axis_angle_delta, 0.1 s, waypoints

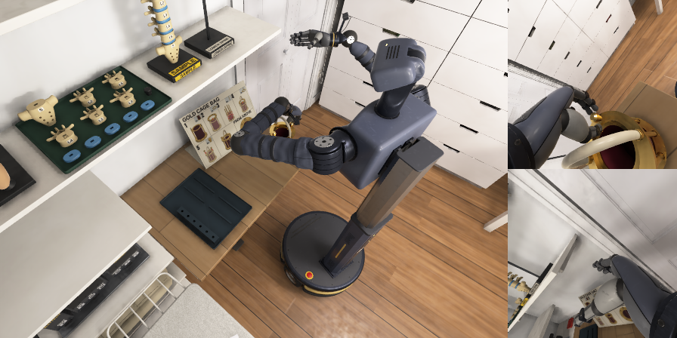R 601 -123 1340, 1 100 -4, 100 -1 -9, 96, tips 15 -12 123, 21 106 124, 4 106 125, -13 107 122, -28 104 102. L 479 -20 983, 17 1 -99, -2 100 1, 26, tips 15 -26 125, 24 -67 125, 6 -67 125, -9 -41 64, -21 -39 58. Base. Camera -257 742 2058, 47 -33 -82, -57 -82 0

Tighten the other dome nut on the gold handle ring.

right position: 0.0 0.0 0.0; thumb: 0.0 0.0 0.0
left position: 0.0 0.0 0.0; rotation: 0.00 -0.01 1.00 42.0; gripper: 2.6; thumb: 0.0 0.0 0.0; index: 0.0 0.1 0.0; ring: -0.1 0.0 0.2; little: 0.0 0.0 0.1
base: 0.0 0.0 0.0
